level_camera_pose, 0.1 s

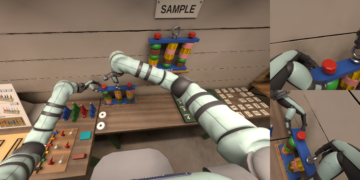R -113 391 401, 7 99 -12, -50 14 85, 49, tips 13 -3 105, 12 80 105, 5 36 62. L -236 454 424, 69 72 7, 10 0 -100, 32, tips 13 -17 105, 17 -61 105, 4 -61 105. Base. Head -6 46. Camera 632, 0 74 67, 100 0 0
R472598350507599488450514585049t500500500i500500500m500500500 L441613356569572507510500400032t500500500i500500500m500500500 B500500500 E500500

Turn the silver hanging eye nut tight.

R471595351507599489447513584033t500511500i500488500 L441613356569572507510500400016t500488498i500508498m500504499
